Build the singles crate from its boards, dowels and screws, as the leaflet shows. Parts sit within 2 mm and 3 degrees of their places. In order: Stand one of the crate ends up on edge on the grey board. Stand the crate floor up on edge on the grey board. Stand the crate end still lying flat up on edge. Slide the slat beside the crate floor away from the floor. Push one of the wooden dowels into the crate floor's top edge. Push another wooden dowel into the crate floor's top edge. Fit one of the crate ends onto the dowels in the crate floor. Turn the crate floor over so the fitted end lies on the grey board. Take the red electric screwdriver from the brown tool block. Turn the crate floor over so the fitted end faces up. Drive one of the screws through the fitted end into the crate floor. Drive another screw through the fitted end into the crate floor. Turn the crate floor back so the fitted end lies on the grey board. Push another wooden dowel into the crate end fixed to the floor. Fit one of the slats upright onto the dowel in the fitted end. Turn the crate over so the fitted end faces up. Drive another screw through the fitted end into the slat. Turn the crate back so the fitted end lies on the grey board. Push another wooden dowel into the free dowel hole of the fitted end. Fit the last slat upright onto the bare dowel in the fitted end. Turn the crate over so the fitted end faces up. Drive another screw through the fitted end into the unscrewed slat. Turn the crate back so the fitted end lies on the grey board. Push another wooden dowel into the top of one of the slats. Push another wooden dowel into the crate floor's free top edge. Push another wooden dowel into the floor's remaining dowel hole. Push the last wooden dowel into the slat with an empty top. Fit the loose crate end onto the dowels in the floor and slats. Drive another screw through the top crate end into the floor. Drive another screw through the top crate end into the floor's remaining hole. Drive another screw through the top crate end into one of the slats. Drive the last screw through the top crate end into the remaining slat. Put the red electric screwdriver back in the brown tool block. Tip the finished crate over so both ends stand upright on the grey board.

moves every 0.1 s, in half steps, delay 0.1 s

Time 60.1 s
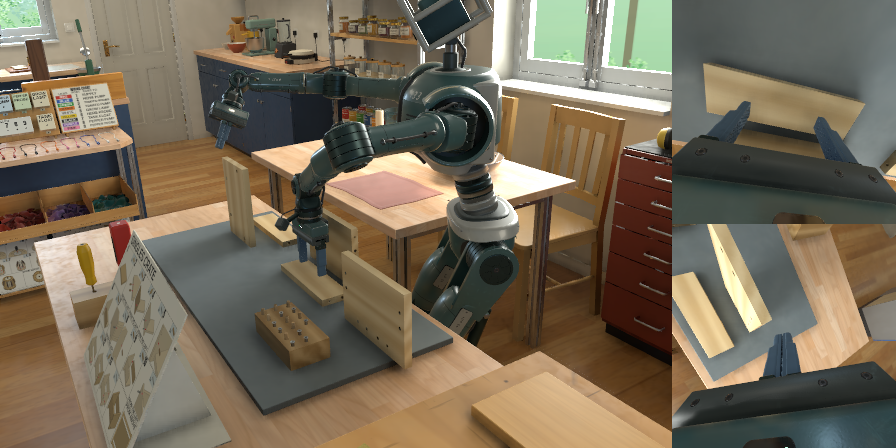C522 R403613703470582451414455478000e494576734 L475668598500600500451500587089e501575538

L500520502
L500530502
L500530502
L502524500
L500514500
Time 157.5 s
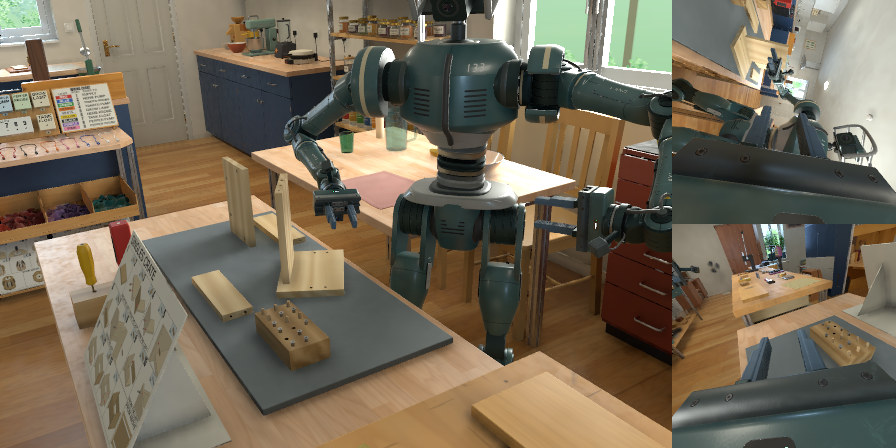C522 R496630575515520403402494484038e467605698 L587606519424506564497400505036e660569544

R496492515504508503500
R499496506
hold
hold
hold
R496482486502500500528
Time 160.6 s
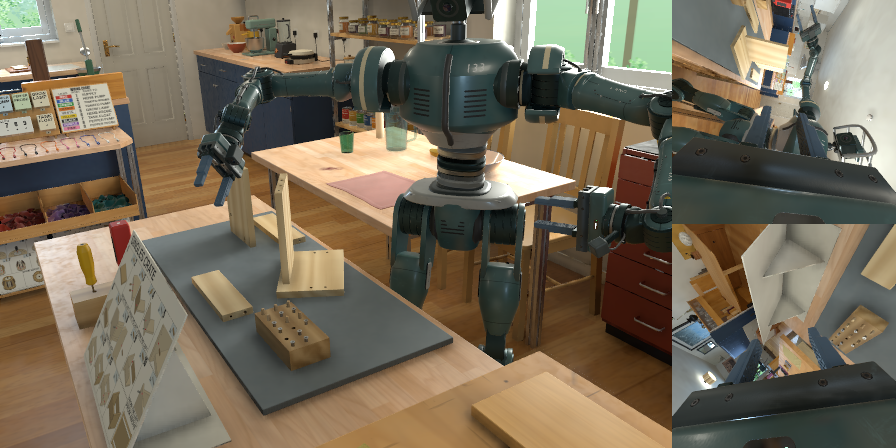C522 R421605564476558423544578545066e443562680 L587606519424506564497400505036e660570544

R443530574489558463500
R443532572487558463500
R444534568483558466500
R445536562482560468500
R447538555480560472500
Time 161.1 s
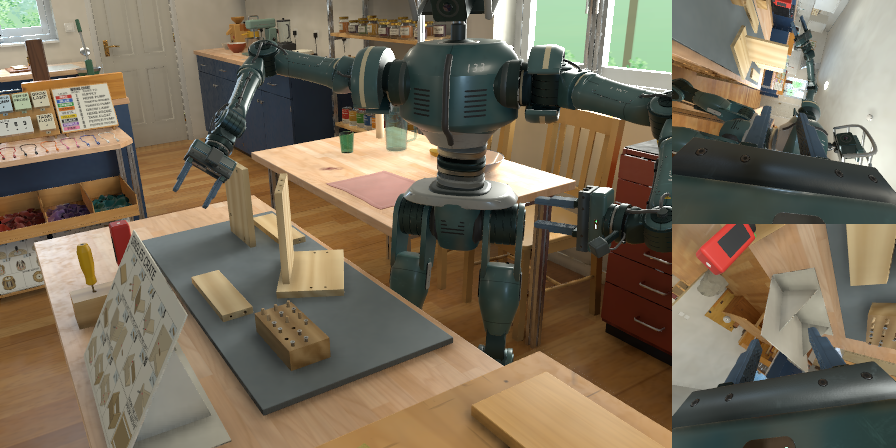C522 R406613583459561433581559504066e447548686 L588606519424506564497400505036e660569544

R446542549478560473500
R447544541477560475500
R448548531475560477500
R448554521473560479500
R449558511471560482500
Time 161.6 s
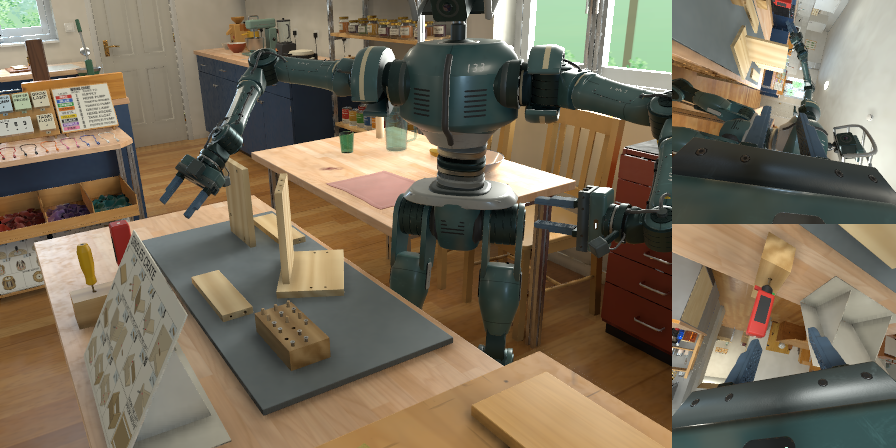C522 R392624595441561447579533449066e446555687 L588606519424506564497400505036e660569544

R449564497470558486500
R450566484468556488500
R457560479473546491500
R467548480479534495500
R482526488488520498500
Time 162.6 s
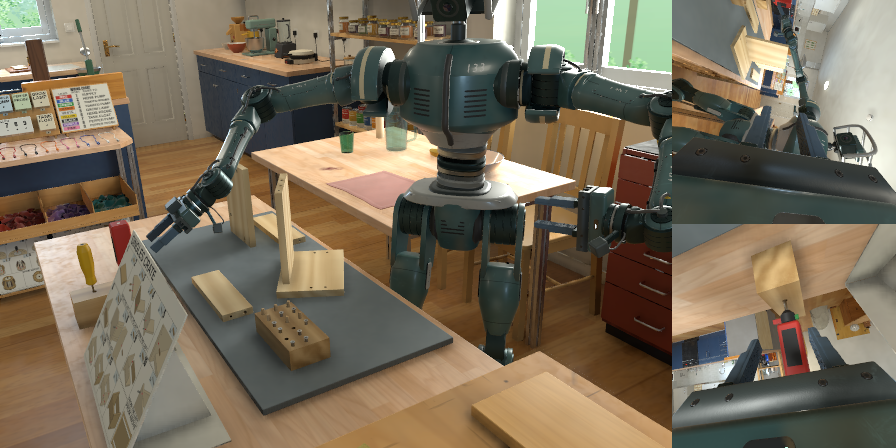C522 R376644592424557468538500408066e442577671 L588606519424506564497400505036e660569544

R478504485500494500500
R467504478500492500500
R460506475500492500500
R461510477500494500500
R465514480500494500500
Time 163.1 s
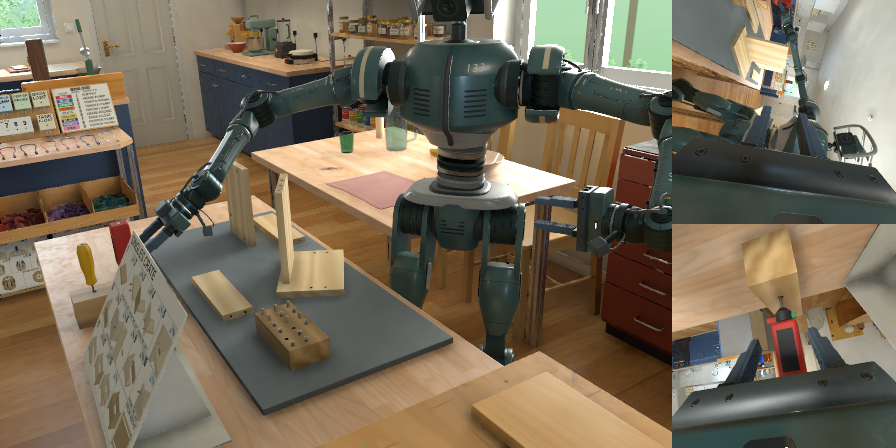C522 R370645588426557465543500410066e442580667 L587606519424506564497400505036e660569544

R470518484
R474518487
R483514490
R487510494
R493506495
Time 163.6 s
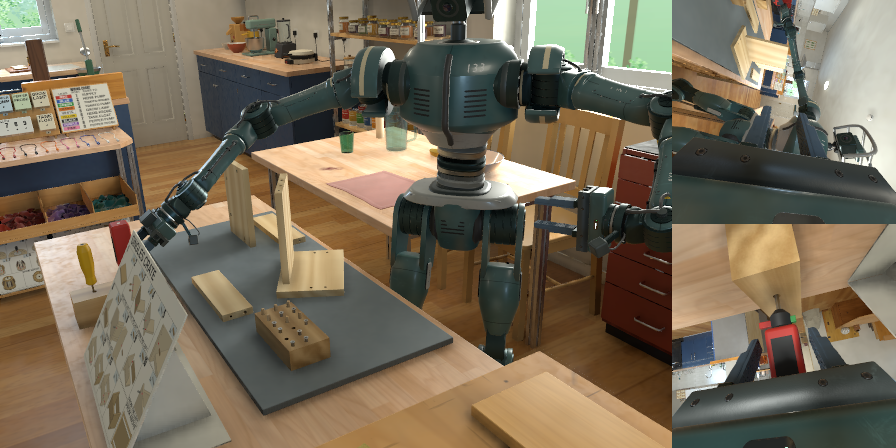C522 R362649584427557463545500411066e442586660 L587606519424506564497400505036e660569544

hold
hold
R498498502500500500460
R498500502500500500460
R500500500500500500460
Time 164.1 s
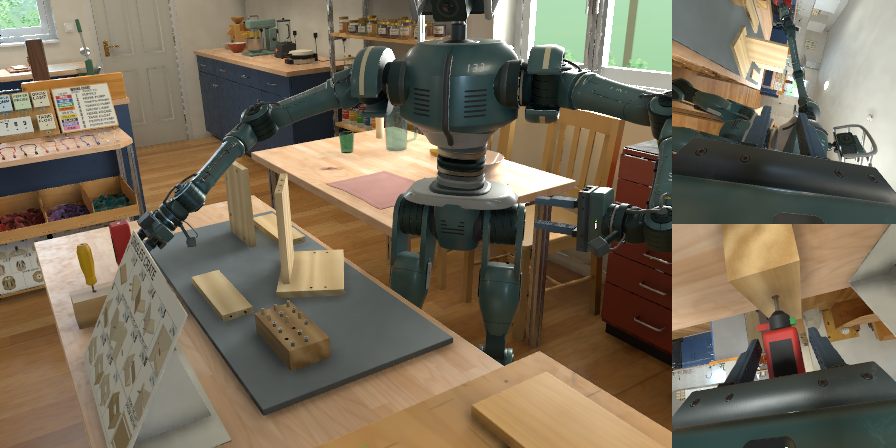C522 R361650584427557463545500411063e442587658 L588606519424506564497400505036e660569544

R500500500500500500460
R500500500500500500460
R500500500500500500490
R500500500500500500490
R500500500500500500490
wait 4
R500492500
R500480500
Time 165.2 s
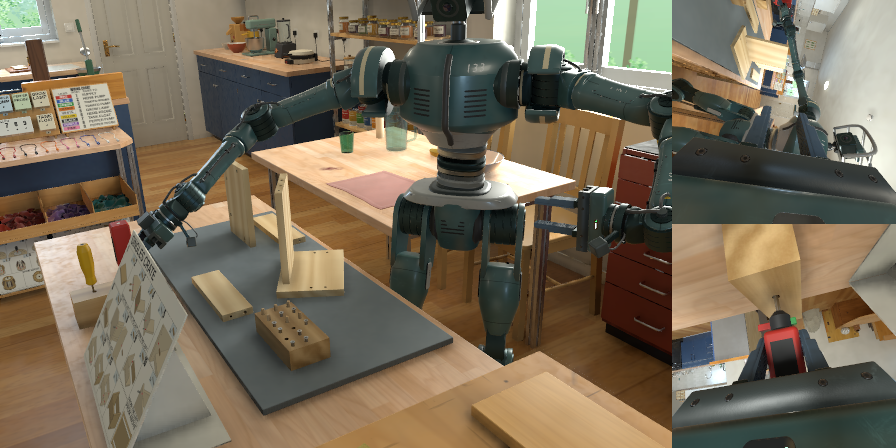C522 R361650584427557463545500411042e442586659 L587606519424506564497400505036e660570544

R498464500
R500454500
R500446500
R500442500
R500444500
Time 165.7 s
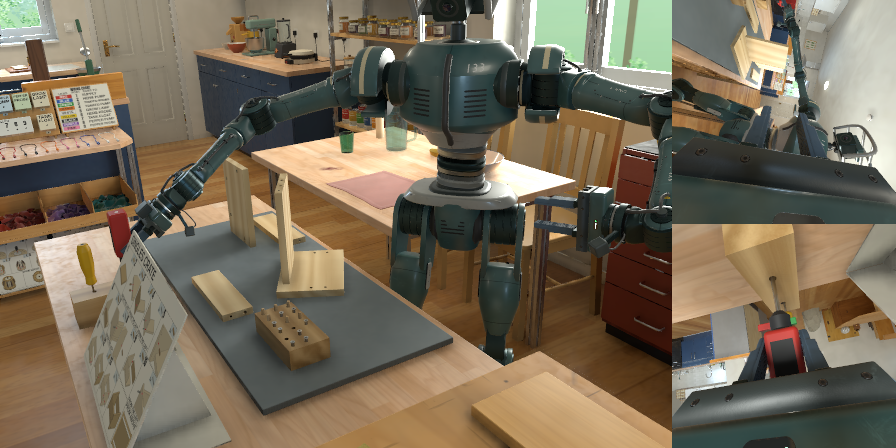C522 R361641584427557463545500411042e441582662 L587606519424506564497400505036e660569544

R500446500500500502500 L500498500500500498530
R498452500 L496490502499496492500
R502458498 L493478507498492484500
R516462496500496500500 L489464511497486474500
R533466490500488500500 L484456516497482464500
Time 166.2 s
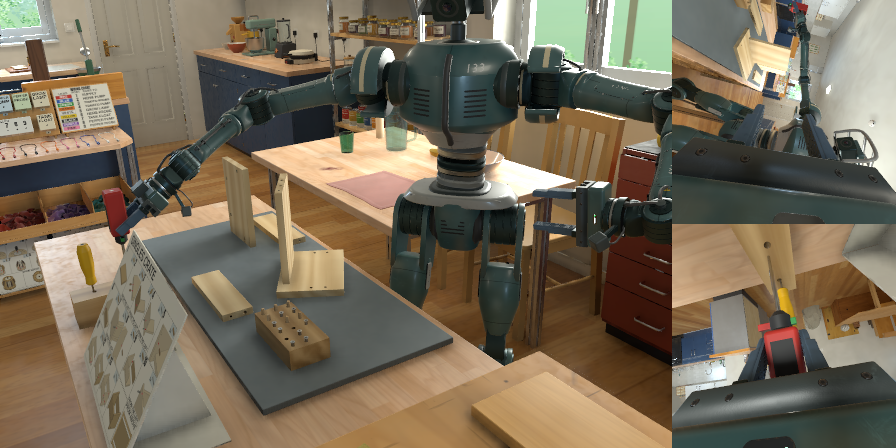C522 R361628584427557463545500411042e441577665 L586604519422511562491401506058e663567545

R562468480500474500500 L476452519499480460500
R587470473500464500500 L471450522499478458500
R603472468500456500500 L465452525501474458500
R610474465498450498500 L461452525501472460500
R614474465498448498500 L457456526503470461500e506446517
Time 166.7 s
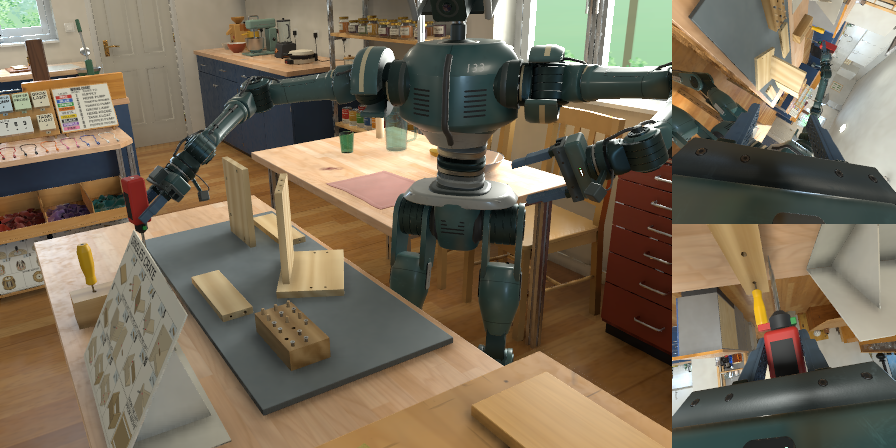C522 R382620577440557443569501428042e442568676 L578590525422543544452412501066e674552554

R615474467500446500500 L453460528505468461500e495444511
R615474467500444500500 L452462531507468463500e484448502
R617474469500442498500 L449464529508468465500e473446495
R617472469500442498500 L447466529508466465500e461432495
R617472469498442500500 L445466529508466465500
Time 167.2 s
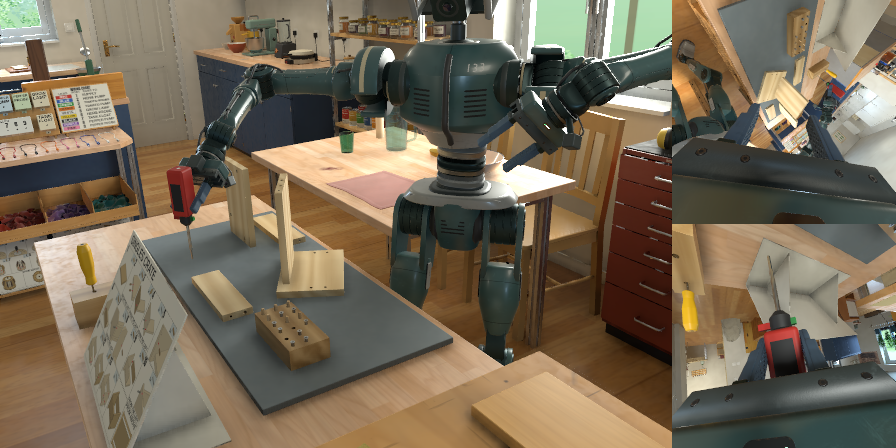C522 R409614569471557423594500465042e443563681 L567581532429565527430431482066e671540555

R617474469498444500500 L443468530508466465500
R619476470498444498500 L443470528508466467500e425422500
R621476472498446498500 L443472528506464467500e418426505
R619474472498448500500 L443470526506464467500e407422516
R620476474498452500500 L441470526506464467500e396420526
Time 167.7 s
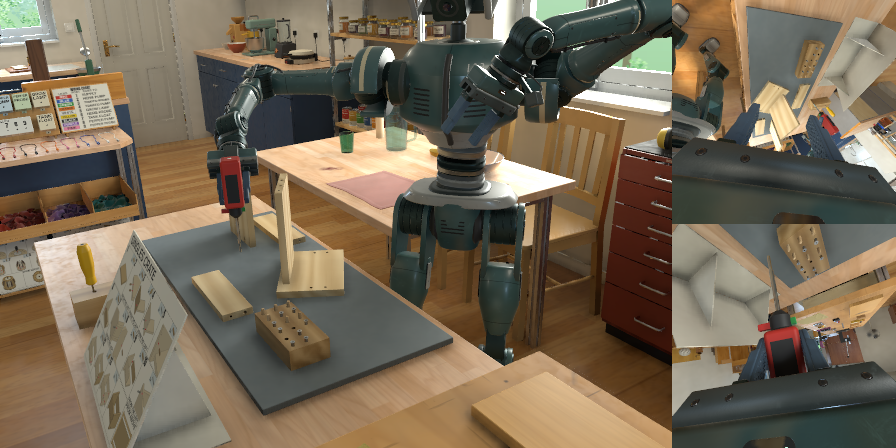C522 R439608561512557419599500514042e443564680 L552573540447584513421458455066e653519555

R616478477500454498500 L443472524506464467500e391430532
R616482479500458498500e490524453 L444474519506466467500
R614482479500460500500e491522447 L447474515504466465500
R615484481500462500500e493524444 L451474510502466466500
R615488481500466498500e496528436 L454476506500468466500
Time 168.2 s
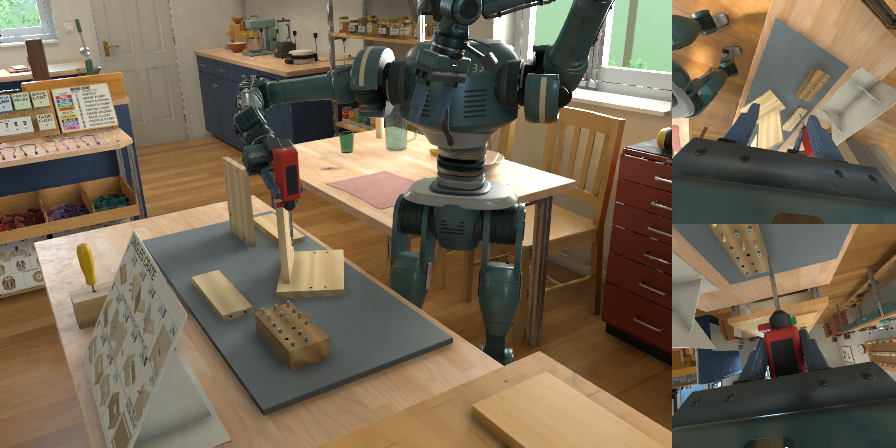C522 R471603555543557430585501553042e440571668 L537565545474596504431484429066e623502564

R615488481498470498500e499526434 L462484503500472470500e406504518
R615488483498470500500e503524429 L470494500501478476500e426516502
R613488483498472500500e506522425 L482508498500486484500e453516496
R613488483500476500500e510520420 L492520497499492492500
R611488486500478498500e515516417 L498526498
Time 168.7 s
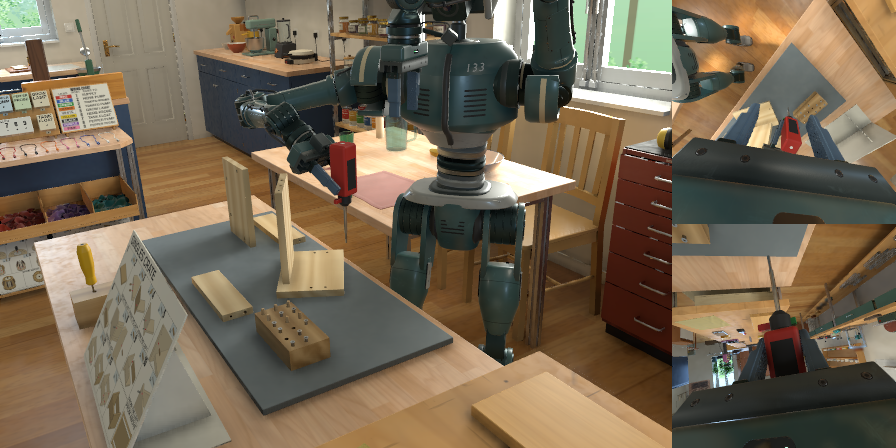C522 R501600550561557445566501575042e440577649 L528563546499600501447500415066e601502568

R605488486500480498500 L500528500
R587492489500484500500 L500524500
R565494491500490500500 L500520500
R536496497 L500510500
R512498500500498498500 L500502502500500498500
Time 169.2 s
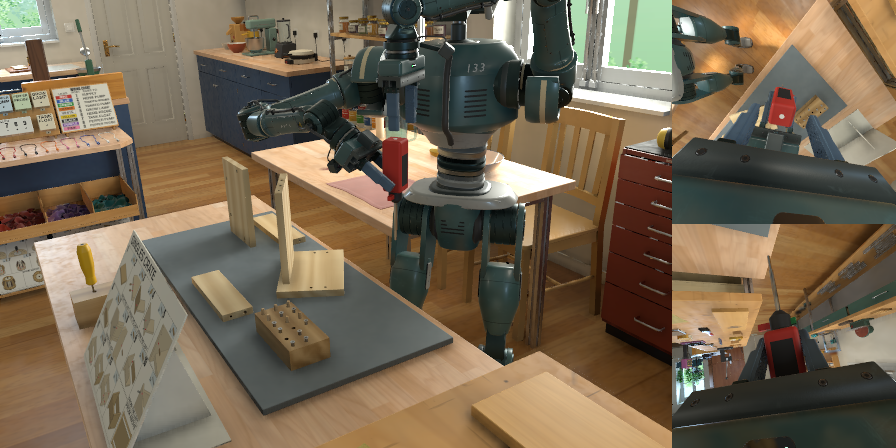C522 R527598546569557456553500585042e445581629 L527569546499600500448500415066e599504566

hold
hold
R498498500
hold
L500504502
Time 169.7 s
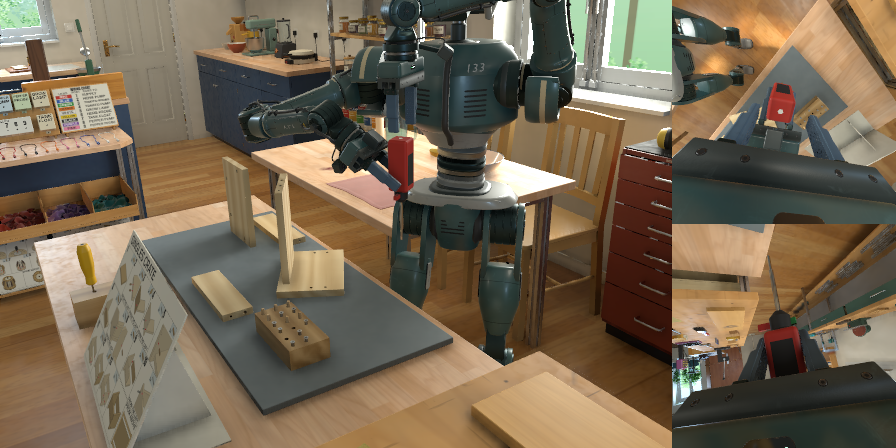C522 R528598546570557457552500585042e445581629 L527569546500600500448500415066e599504567

L499512504500498502500
L499526506502496502500
L499542506
L499556506502498500500
L501568504
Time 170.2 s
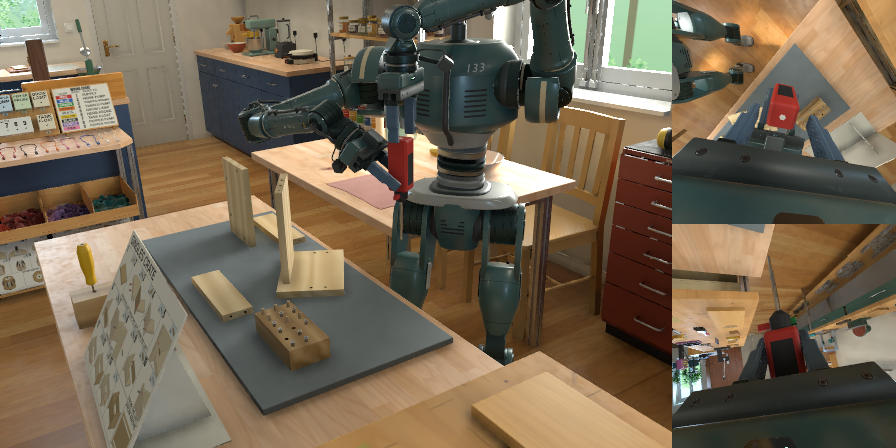C522 R528598546570557457552500585042e445581629 L527576547500600501450501414066e599505566

L500568502
L500560500
L500544500
L500530500
L500516500
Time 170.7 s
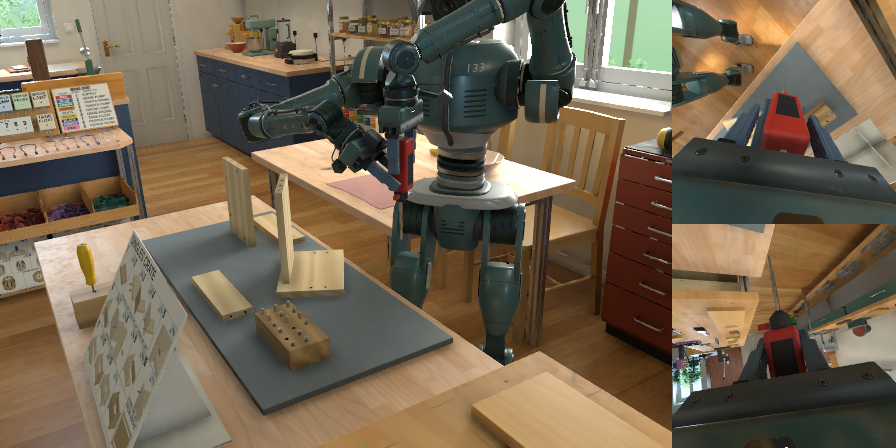C522 R527598546570557457552500585042e445581629 L527591548500600502450501413066e596509562

hold
L500502502
L500500502500500500460
L500500500500500500460
L500500500500500500460
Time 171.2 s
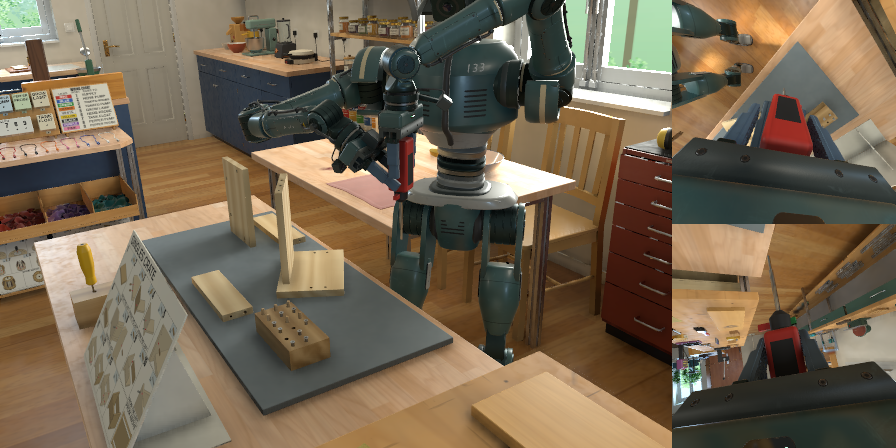C522 R527598546570557457552500585042e445581629 L527593548500600502450501413061e596510562

L500500500500500500460
L500500500500500500460
R500498500498500500500 L500498500500500500490
L500500500500500500490
L500500502500500500490
hold
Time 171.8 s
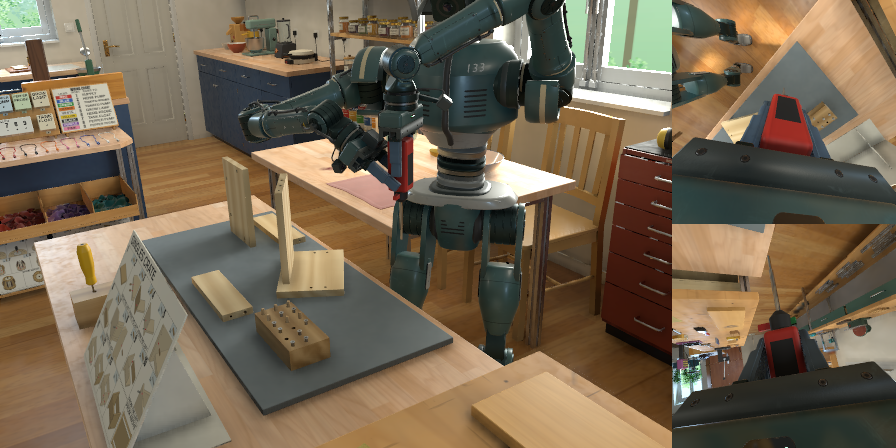C522 R527598546570557457553500585042e445581629 L527593548499600501450501413042e596509562

hold
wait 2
R500500500500500500524
hold
L500498500
hold
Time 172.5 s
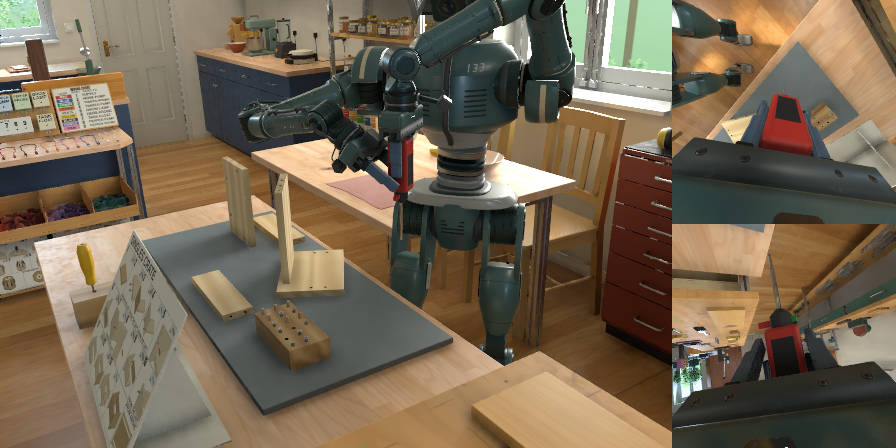C522 R527598546570557457553500585060e445581629 L527593548500600502450501413042e595510562

hold
hold
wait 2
R493494505
R479482513
R464472521 L500498500
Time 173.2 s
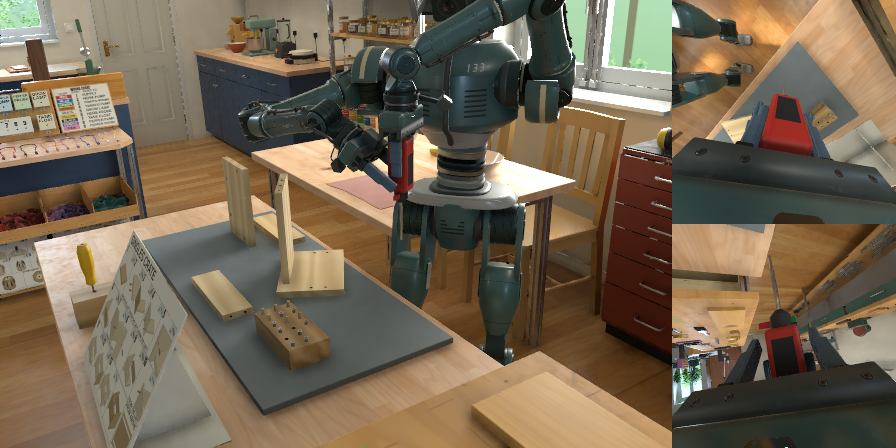C522 R526597547570557457553500585066e445581630 L527593548500600502450501413042e596510562

R455464528
R455464528 L512496496500504500500
R461468525 L529492494500514500500
R474478517 L553488487500526500500
R489488507 L576484482500538500500
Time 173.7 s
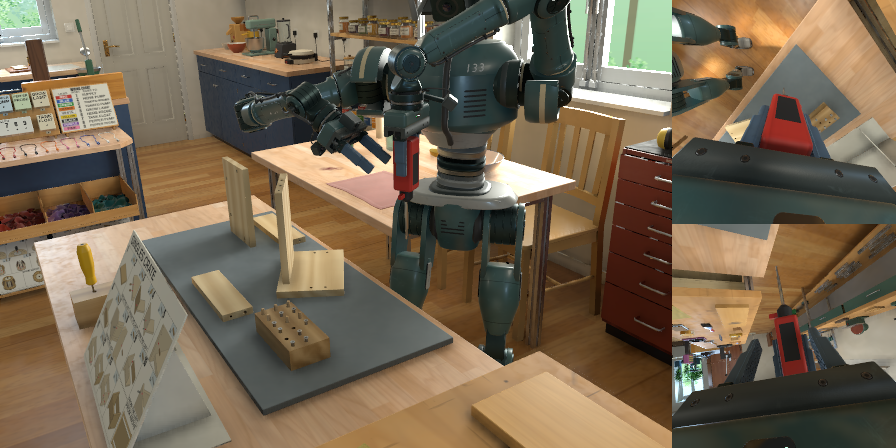C522 R515589553570557456553500585066e441577640 L531592547500600501444501417042e598509561

L590480478500544500500
L594480478500546500500e600504479
L594480478500548498500e604516474
L596482477500548498500e603520483
L596480475502548500500e600518493
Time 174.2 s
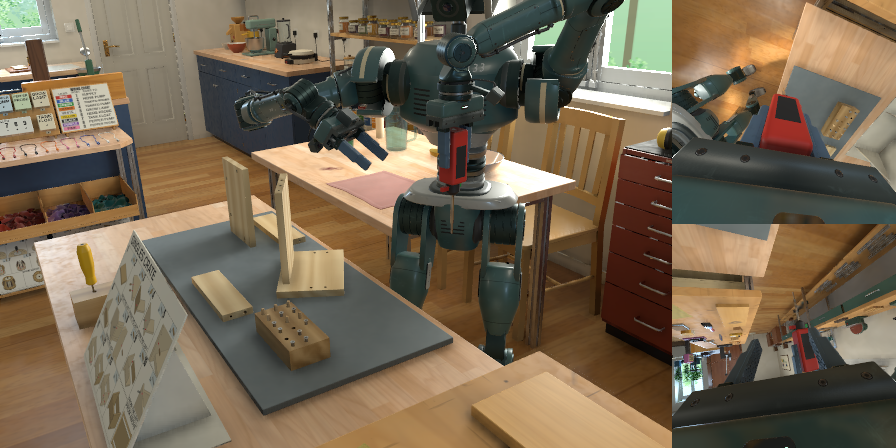C522 R515588554570557457553500585066e441576641 L555588541500600501415501447042e622509556

L596480477502548500500e602532493
L596480477500548498500e602544493
L596482477500548498500e595544504
L594482478500546498500e589538515
L592482478500546500500e581536520
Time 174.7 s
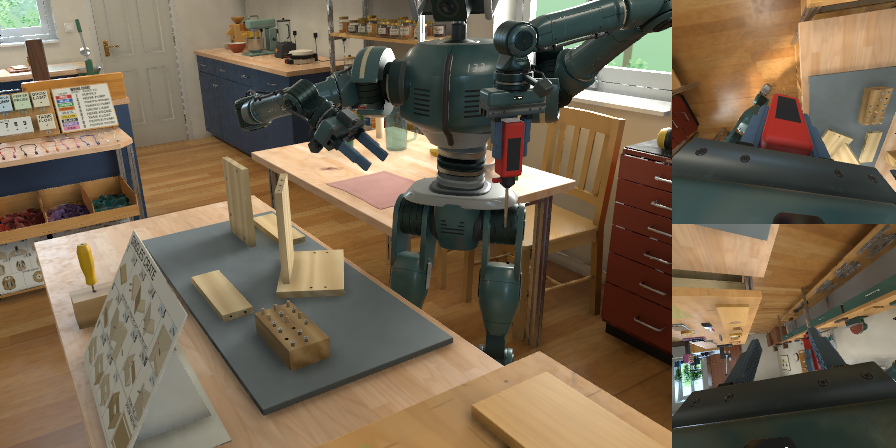C522 R515588554570557457553500585066e441576641 L583583534501600501400501492042e654520555

L582482479500542500500e567532520
L564486484502532498500
L541490491500520498500
L518494496
L504496499500502500500
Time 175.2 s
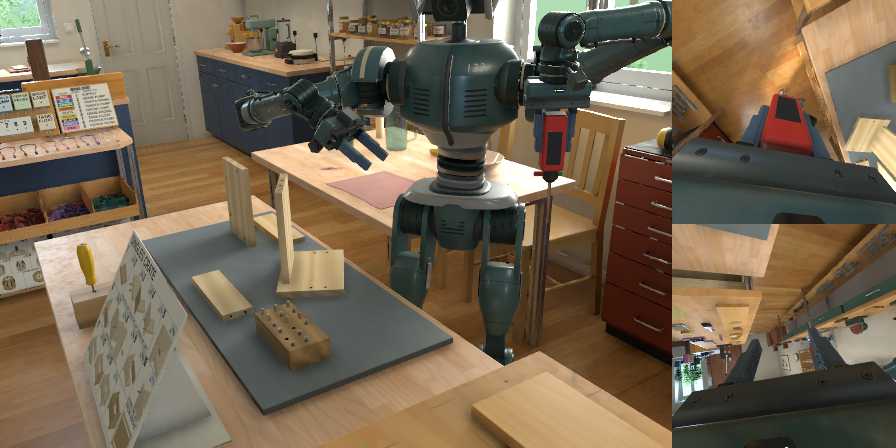C522 R515588554570557457553500585066e441576641 L597580530501600501401501517042e666526559

L498498500
hold
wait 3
L498498500
hold
hold
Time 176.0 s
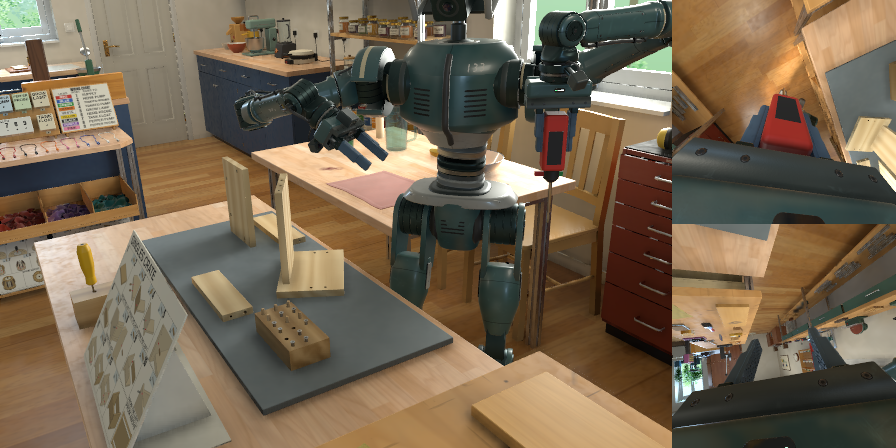C522 R515588554570557457553500585066e441576641 L597580530501600501401501517042e666526559

hold
B500500496
B501502484
B502504468
B503505452
B504506440
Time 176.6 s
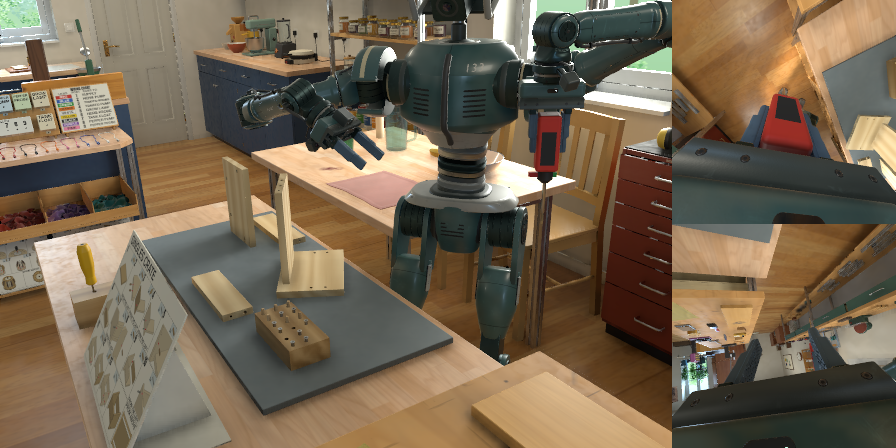C522 R511588556568557453556500583066e442576646 L592580529501600501402501521042e662526554

B504507432
B504508430
B504508433
B504507440
B503505451
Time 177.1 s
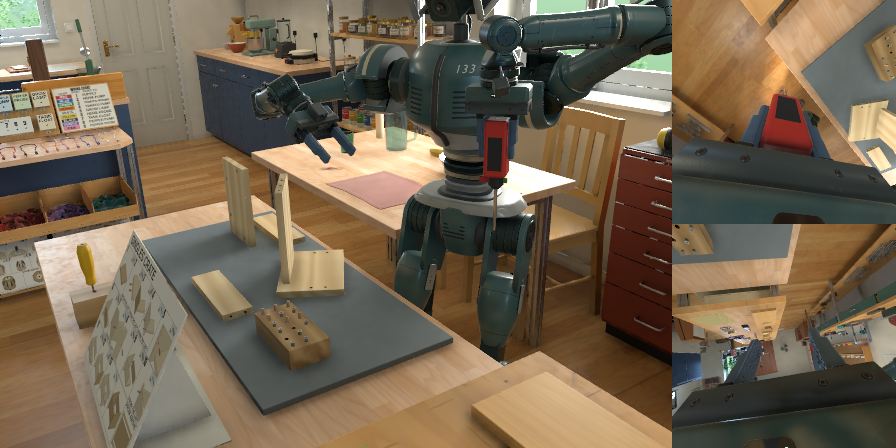C522 R494588570555557439574500567066e448576675 L566580524501600501410501544042e641526532

B502503466
B501502483
B501501490
B500502482
B500504465
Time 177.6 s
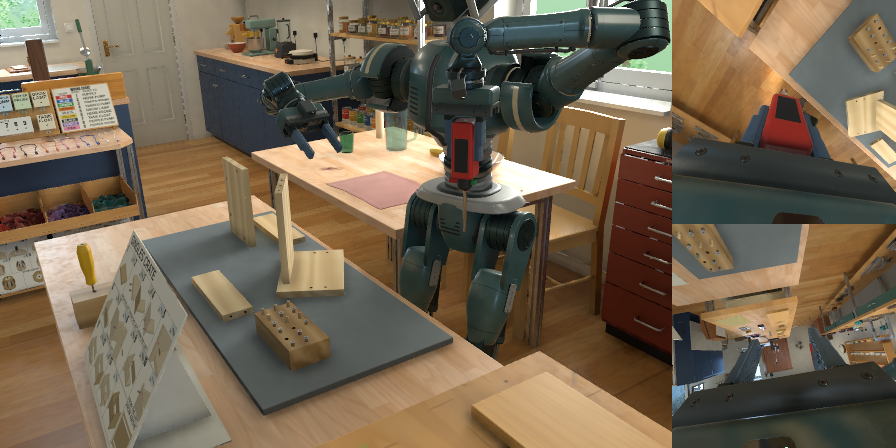C522 R488588578548557433582500558066e454576687 L554580524501600501416501554042e629526524

B500506450
B501507438
B501508432
B501508430
B501508433
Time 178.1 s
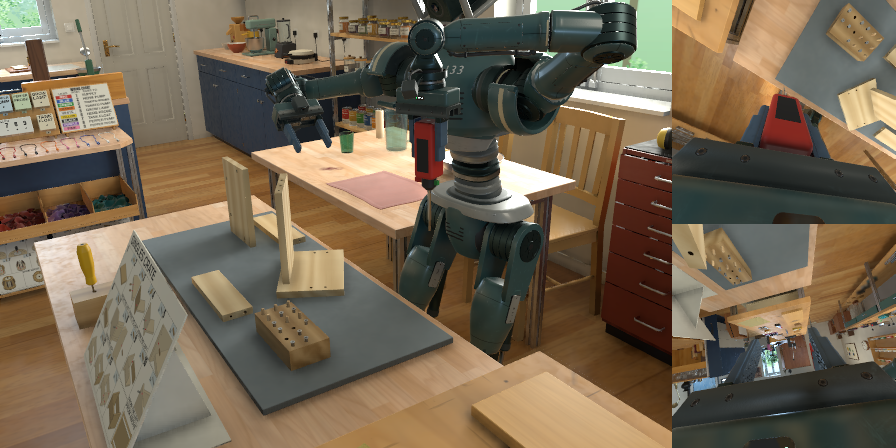C522 R480588593534557425591500542066e467576707 L535580528501600500427501569042e608526514

B501507440
B501506451
B501504466
B500502483
B500501490
